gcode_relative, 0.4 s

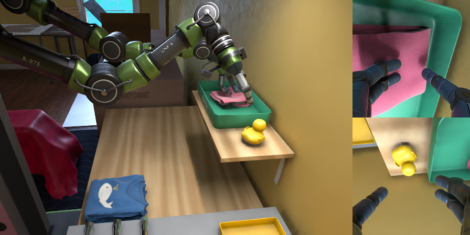R 817 -211 471, 50 0 -86, 0 100 0, 70, tips 0 -44 145, 12 43 147, -12 43 147. L 899 66 359, 39 0 -92, 92 2 39, 30, tips 0 24 146, 12 -23 146, -12 -23 147. Base. Camera 525 -840 776, 12 85 -51, 99 -13 2

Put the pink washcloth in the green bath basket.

T2 G91 G1 X-10.6 Y-0.8 Z8.6 A0.0 B1.9 C-0.2 S35.9
